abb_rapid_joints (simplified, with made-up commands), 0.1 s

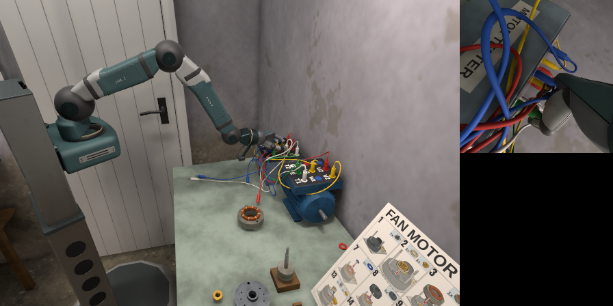R joints 31 62 91 -51 -81, 675 -398 143, 35 -90 -26, 93 37 -1, 0, tips 16 37 106, 19 57 109, 6 46 62. Torso joints 754. Base. Camera -115 -967 657, 57 67 -49, 75 -66 -3
MoveAbsJ [30.5,62.1,91.4,-51.3,-81.2], v10, fine, tool0;
g_MoveTo 0.0;
Set_thumb [16.3,36.6,106.4];
Set_index [18.9,57.0,109.0];
Set_middle [6.5,45.7,62.3];
Set_torso [754.3];
Set_base [0.0,0.0,0.0];

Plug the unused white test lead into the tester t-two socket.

MoveAbsJ [30.9,63.4,91.3,-52.8,-83.0], v100, fine, tool0;
Set_thumb [19.9,52.8,96.3];
Set_index [21.4,40.6,98.2];
Set_middle [6.5,45.7,62.2];
